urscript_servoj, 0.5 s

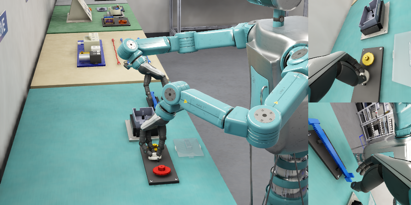R joints 85 36 -72 66 117 -113 -152, 490 -212 66, 0 47 -88, -100 0 0, 34, tips 15 22 125, 21 71 126, 4 72 125. L joints 68 46 -56 100 62 -75 3, 554 226 34, -5 18 -98, -76 63 15, 8, tips 15 -35 124, 21 -58 125, 4 -58 126. Torso joints 258. Base. Camera 740 1701 738, -12 -93 -34, -99 13 -1
servoj([1.4789, 0.6250, -1.2558, 1.1491, 2.0439, -1.9777, -2.6468]) # right
rq_move(164) # right
set_thumb([0.015, 0.022, 0.125]) # right
set_index([0.021, 0.071, 0.126]) # right
set_middle([0.004, 0.072, 0.125]) # right
servoj([1.1851, 0.8071, -0.9777, 1.7468, 1.0844, -1.3103, 0.0560]) # left
rq_move(233) # left
set_thumb([0.015, -0.035, 0.124]) # left
set_index([0.021, -0.058, 0.125]) # left
set_middle([0.004, -0.058, 0.126]) # left
set_torso([0.258])
set_base([0.000, 0.000, 0.0000])

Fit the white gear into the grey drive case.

set_thumb([0.015, 0.022, 0.124]) # right
servoj([1.2234, 0.7991, -0.9642, 1.7530, 1.1066, -1.3563, 0.0642]) # left
rq_move(255) # left
set_thumb([0.015, -0.041, 0.122]) # left
set_index([0.021, -0.054, 0.124]) # left
set_middle([0.004, -0.056, 0.124]) # left
set_base([0.000, 0.000, -0.0001])
